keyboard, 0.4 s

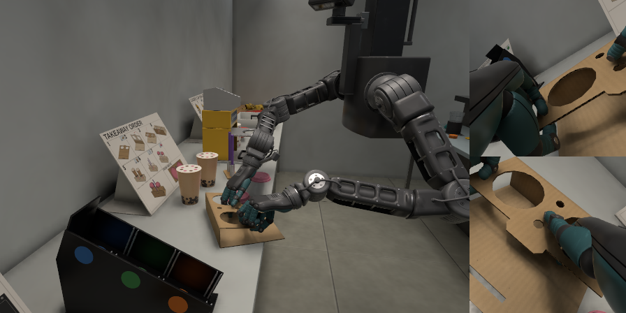R 32 463 926, 15 99 -7, -87 10 -49, 0, tips 56 103 76, 21 103 125, 1 88 123, -12 103 122. L 36 446 760, -49 86 -13, 83 50 22, 2, tips 18 -33 109, 20 -55 101, 6 -45 63, -10 -43 56. Camera 1246, 0 30 96, 100 0 0

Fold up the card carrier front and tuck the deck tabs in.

R> thumb -1 -1 1 ring -3 -1 0 L> d2 r12 w1 x2
